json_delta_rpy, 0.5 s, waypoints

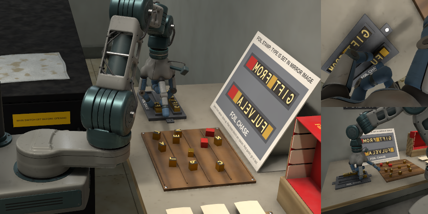R 449 307 31, 0 0 -100, -100 5 0, 15, tips 0 -18 157, 125 0 137, 0 17 158, 24 0 98. Base. Camera -18 -1222 758, 27 87 -42, 96 -28 5

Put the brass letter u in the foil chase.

{"arm": {"position": {"x": 0.0, "y": -0.4, "z": -0.6}, "rotation": {"roll": 0.1, "pitch": 0.0, "yaw": 0.0}, "grip": 0.22, "thumb": {"thumb_x": 0.0, "thumb_y": -12.6, "thumb_z": -1.1}, "index": {"index_x": 1.2, "index_y": 0.0, "index_z": -1.2}, "middle": {"middle_x": 0.0, "middle_y": 7.5, "middle_z": -0.5}, "ring": {"ring_x": -0.1, "ring_y": 0.0, "ring_z": -0.1}}}
